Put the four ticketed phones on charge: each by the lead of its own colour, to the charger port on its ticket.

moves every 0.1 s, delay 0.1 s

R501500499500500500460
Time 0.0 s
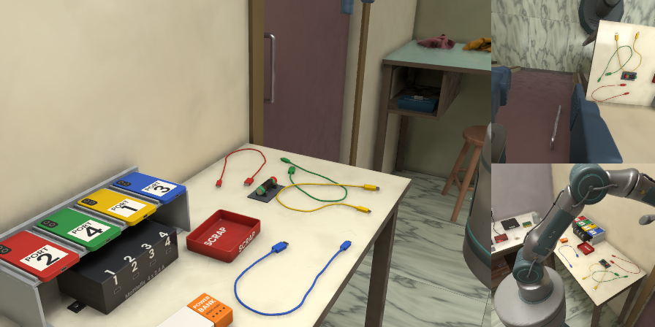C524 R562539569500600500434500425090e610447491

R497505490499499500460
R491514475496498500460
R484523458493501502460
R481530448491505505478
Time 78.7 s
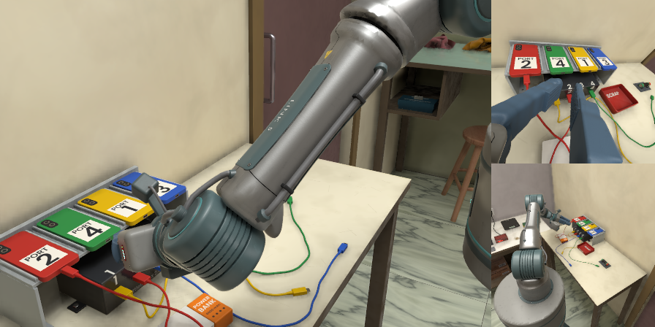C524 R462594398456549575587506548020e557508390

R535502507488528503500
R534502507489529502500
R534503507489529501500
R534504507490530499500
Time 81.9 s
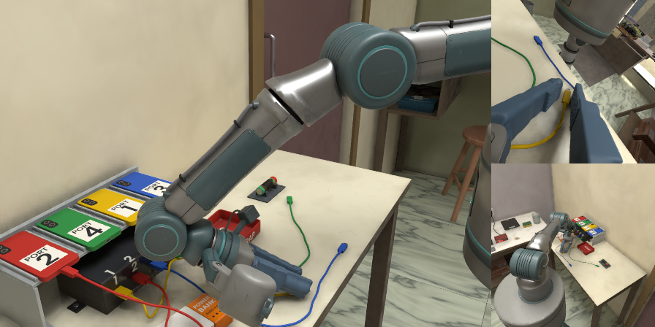C524 R523626408585551510522483404020e542537419

R502504500
hold
hold
R502503499499500500493
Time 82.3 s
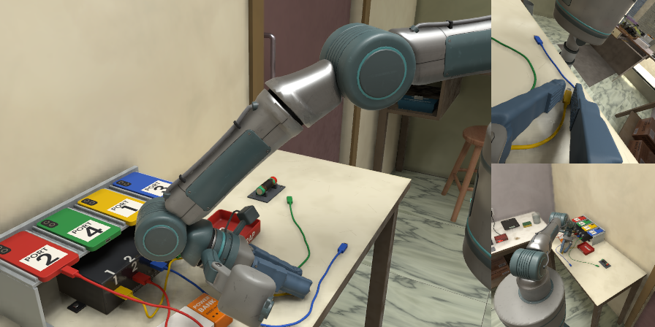C524 R523626408585551510522483404015e542538419

hold
hold
hold
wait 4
R496489500500499503500
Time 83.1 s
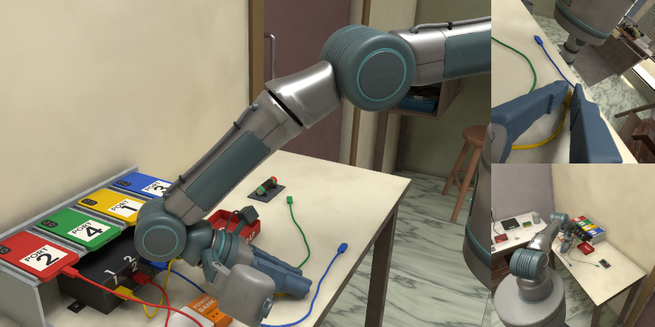C524 R523626408586551510522482404010e542538419

R490475502500496505500
R482470505503489510500
R479479508505481513500
R479486508507475514500
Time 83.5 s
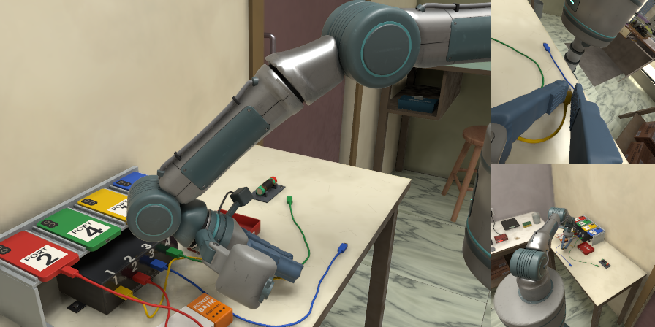C524 R518618410579558519532487406010e542529418

R481489508508473512500
R484490507509472510500
R484489507508472508500
R485489507508471506500
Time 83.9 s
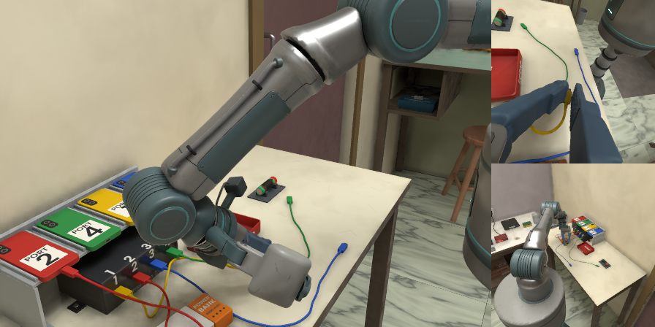C524 R510613413557565551565503424010e546519408

R484488507508471505500
R485488505508471503500
R485487505508471502500
R485488505508470500500
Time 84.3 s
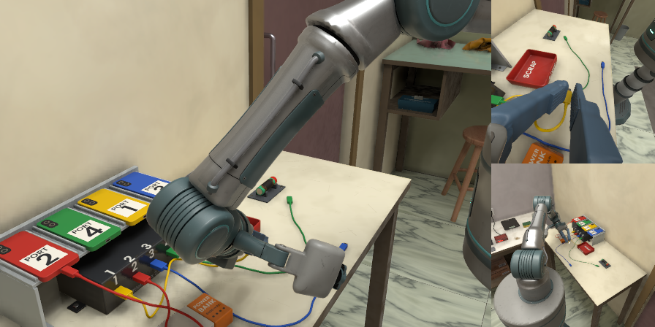C524 R503609415528561574589514456010e551511400

R485487505508470499500
R486487504508471497500
R486486503508472496500
R485487503508472495500
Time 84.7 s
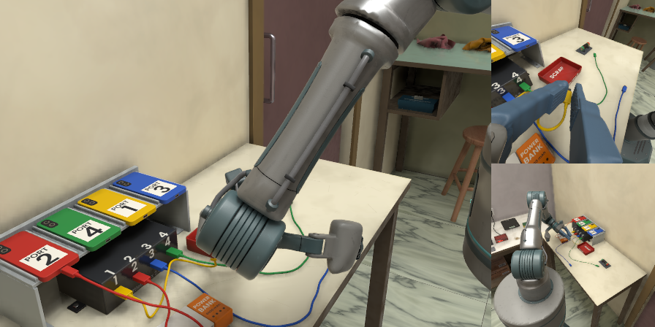C524 R498604417500553585599515491010e556503394

R484487503507472494500
R484488503507472493500
R483488503507472493500
R482490502507472492500
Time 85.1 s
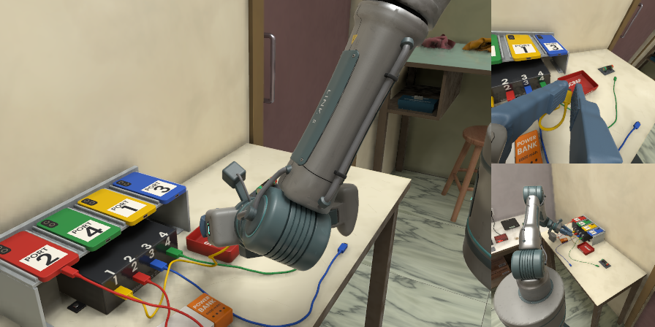C524 R490598418466545583593504536010e560495393

R480491502507472491500
R479493503507473491500
R477496504507474491500
R468502506505476493500
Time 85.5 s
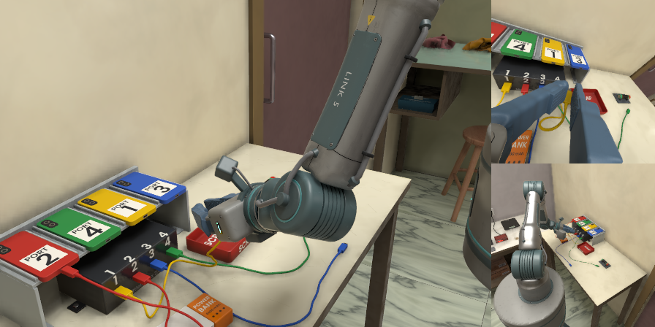C524 R481595419442543569572488568010e562487397

R461508509504481495500
R462514512502489497500
R470516512
R483512509
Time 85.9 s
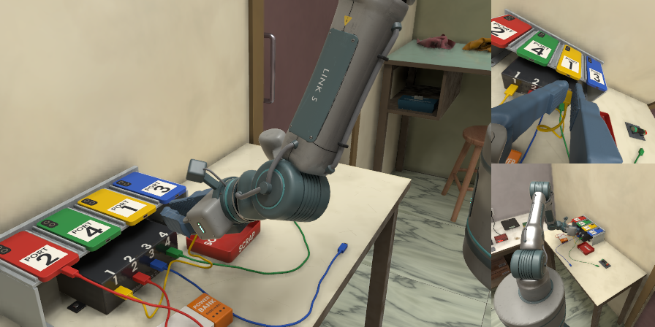C524 R467599422431545557554479581010e557488404

R494505504500500501500
hold
hold
hold
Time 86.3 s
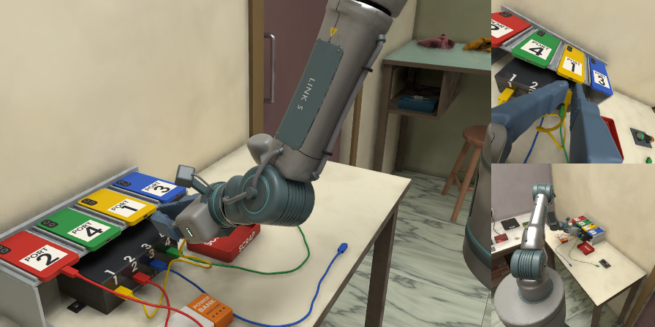C524 R464601424431544557554480582010e555492406

R500500501499500500500
R498500502498500500500
R497499503497500500500
R496499503497500500500
R496499504497500500500
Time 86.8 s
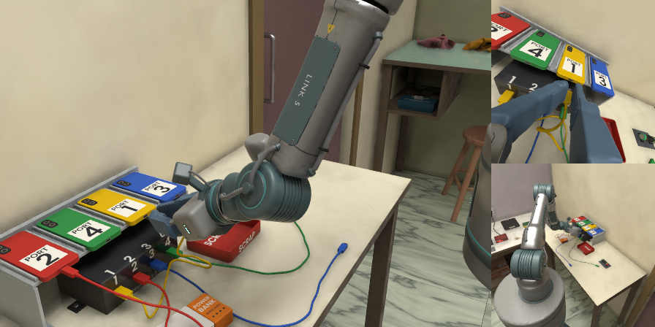C524 R462601425431546556554482582010e554491407

R496500504497500500500
R497500504497499500500
R497500503497499500500
R497500503497500500500
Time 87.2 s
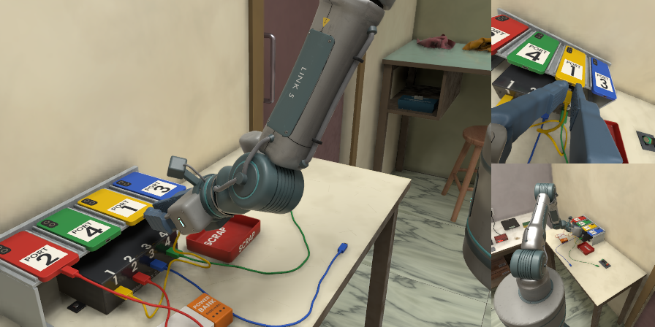C524 R461600426431548554554485583010e554490409

R496500503
R496500503
R496501504
R496500504
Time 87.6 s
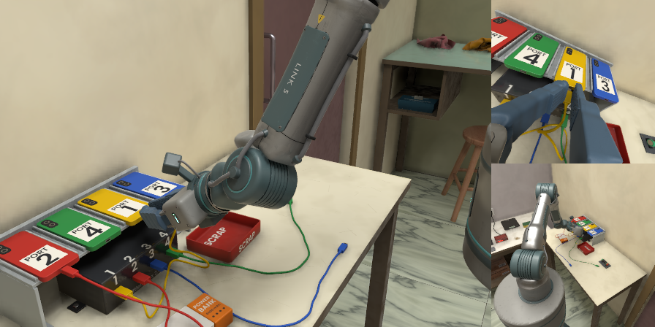C524 R458600427431549553554487583010e553490411

R496500503
R497500502
hold
hold
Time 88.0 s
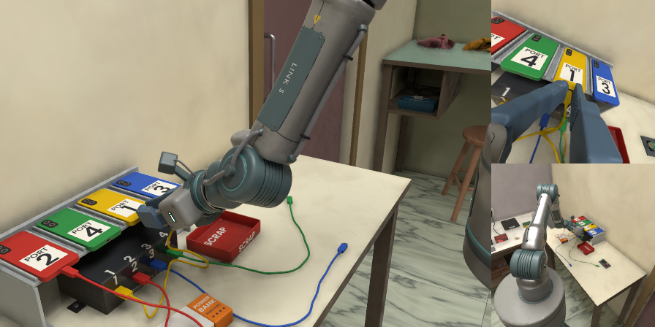C524 R457601428431550553554487583010e553491411

R498500502
hold
R497500503
hold
hold
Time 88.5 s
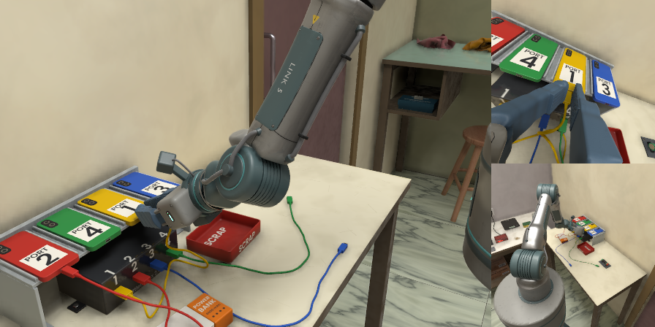C524 R456601429431550553554487583010e552491412

hold
R501500501500500501510
R501500500
hold
R502498500500500500500
R505490500
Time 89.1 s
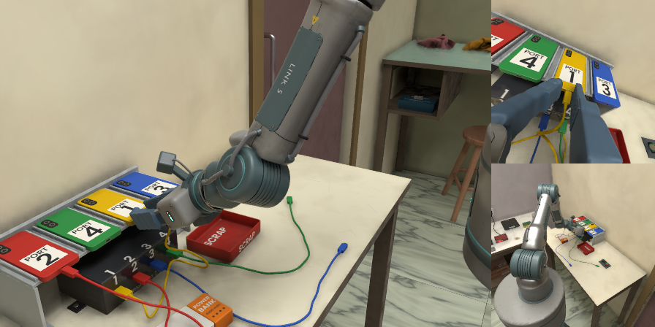C524 R456601429431549553554487583020e552491412

R511481502500501500500
R524481514500503500500
R537488529500507500500
R548498543501516500500
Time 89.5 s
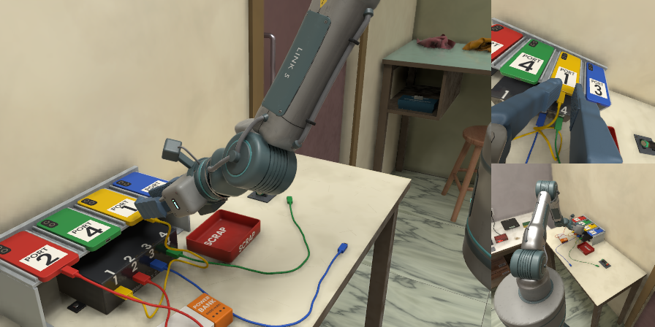C524 R460595430431549553555487583020e555485413

R553505548501524500500
R556513550502529499500
R556518551502530499500
R556523550502531499500
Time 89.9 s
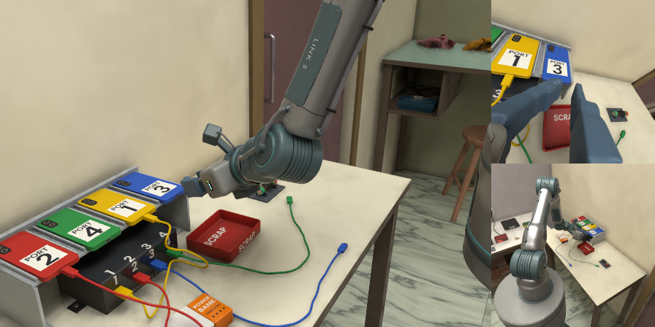C524 R477595446445549568572487568020e556482416

R556525549502531499500
R556525548502532499500
R556523548501531499500
R555521547501527499500
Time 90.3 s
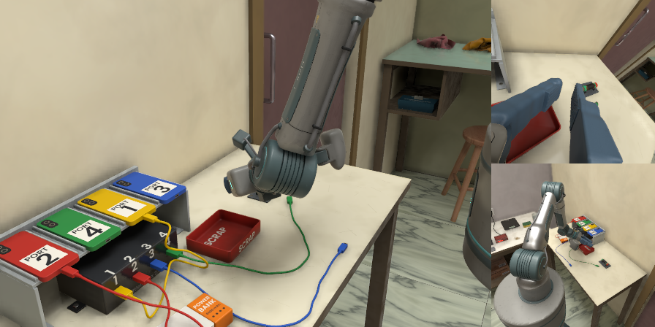C524 R501605468482547586595484528020e551489421

R553520544501522499500
R541521534501514499500
R528522523500507499500
R514515512
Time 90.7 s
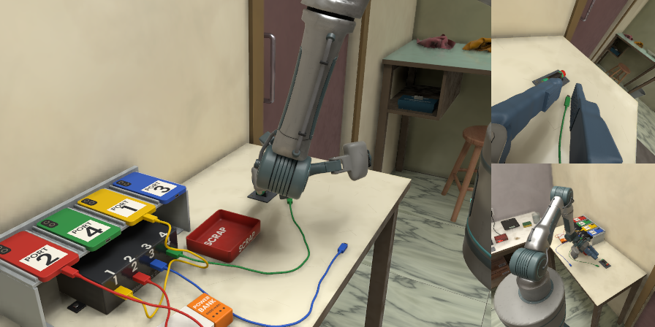C524 R520613485509546588599483498020e546495431

R506507504
hold
hold
hold
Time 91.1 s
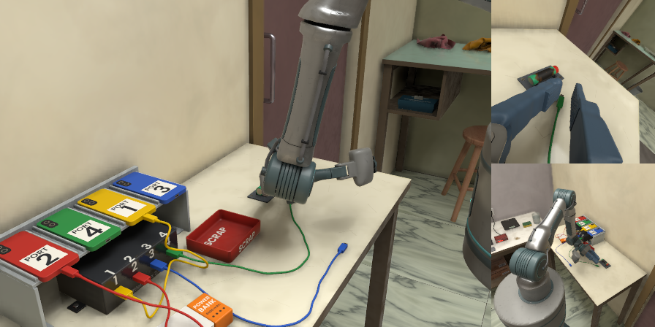C524 R524617488511547588598483497020e545497433

R501508503500498501500
R501516505500497501500
R502520505500497500500
R501517502500498500500
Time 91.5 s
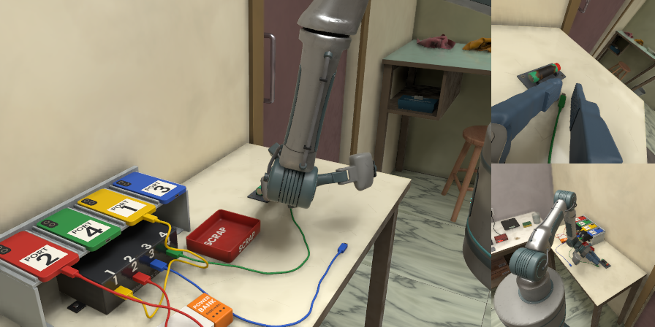C524 R524620489509547588599483499020e544500434

R501513501
R502511500
hold
R502504500
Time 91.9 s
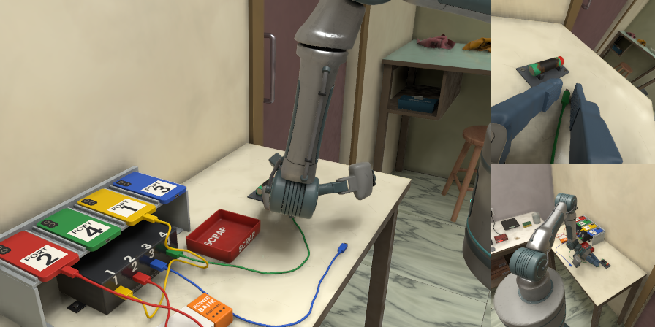C524 R524626490507546588599484500020e543505434

hold
hold
R502504500500500499495
R502505500500500499489
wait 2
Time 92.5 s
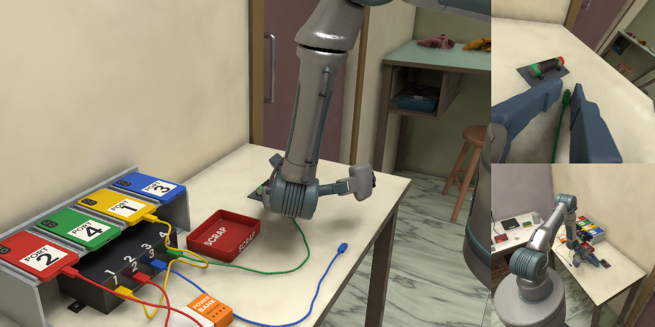C524 R523626490507546589599484500019e543505434

hold
hold
R504504500499500498500
hold
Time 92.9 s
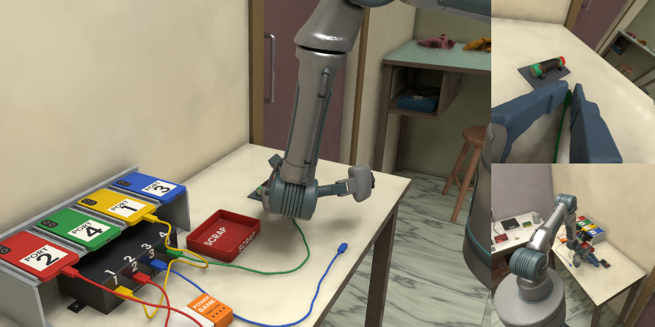C524 R523626490507546589599485500011e543505434

hold
R504503500499500499497
hold
hold
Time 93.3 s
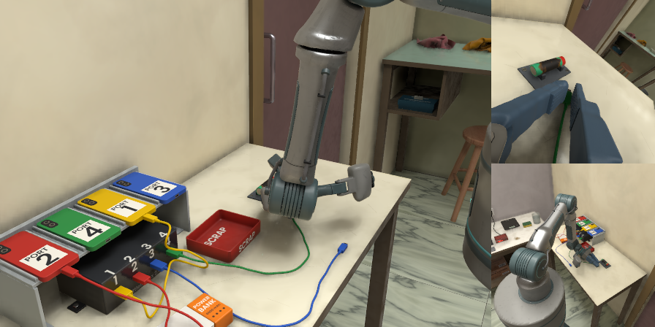C524 R523626490507546588599483501011e543505434

R500490494
R494478486499499500500
R481469471500496500500
R471472459500492499500
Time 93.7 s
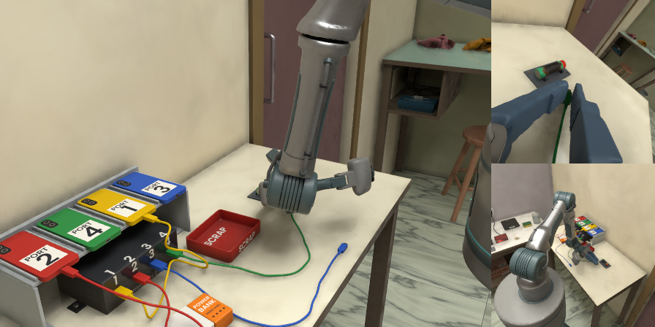C524 R521621486506547588599483502011e544502432

R464476451500486499500
R462478450500482500500
R462479449501479500500
R461479448501478500500
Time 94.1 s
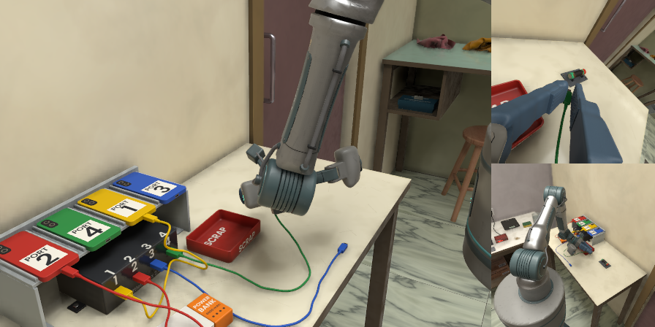C524 R507611467489546588596482521011e549494420

R461479448501478499500
R461479449500478499500
R461480448500477500500
R462481448501477500500
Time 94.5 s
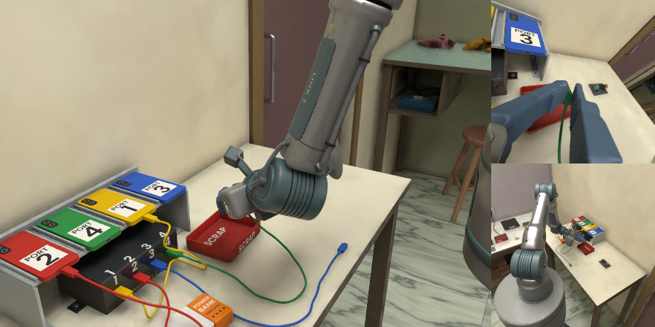C524 R491602446464546581585480549011e554489409

R461483446501477500500
R461485446501478500500
R461490445500479500500
R461495446500481500500
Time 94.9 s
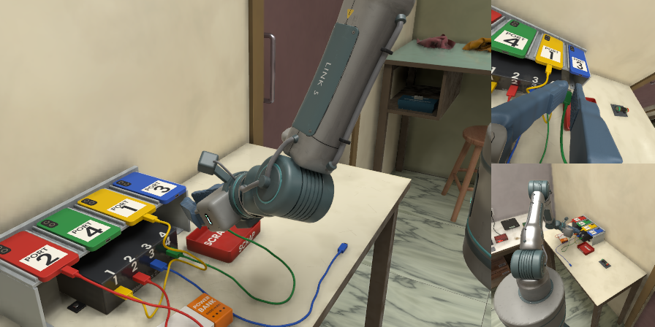C524 R477596427444545569569479570011e559487403

R459502449500486501500
R459508457500492501500
R463515477
R470517496
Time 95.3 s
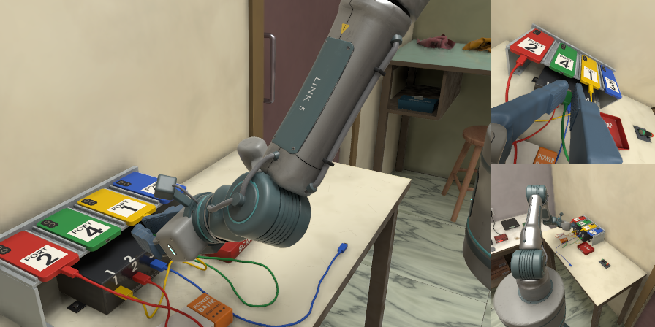C524 R461596406431545557554478581011e558494397

R483513506
hold
R501501502500499501500
hold
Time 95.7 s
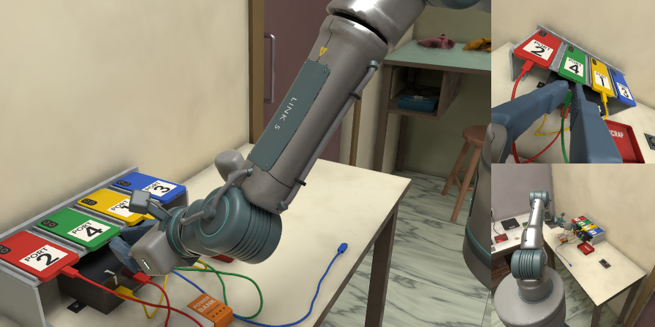C524 R452600405431545557553479582011e554502397

hold
hold
R501500501
R499500502499499501500
R498500503498499501500
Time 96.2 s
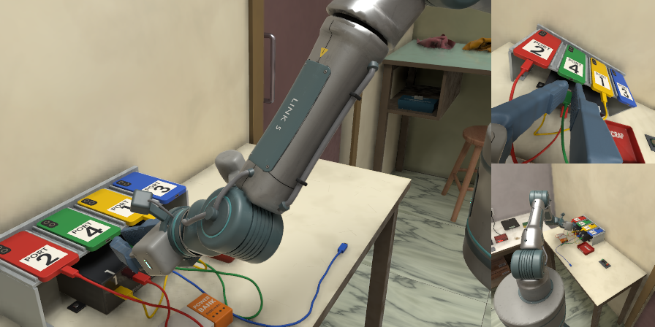C524 R452600405430545556553479582011e554502398

R497500504498499501500
R497500504498499502500
R496500504498499502500
R496500504498499502500
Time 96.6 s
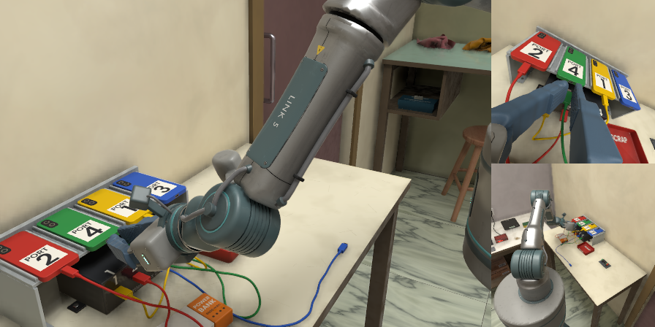C524 R450601407428545554552482584011e554501399

R496500504498499502500
R497500504498499502500
R496499504499499501500
R496499503
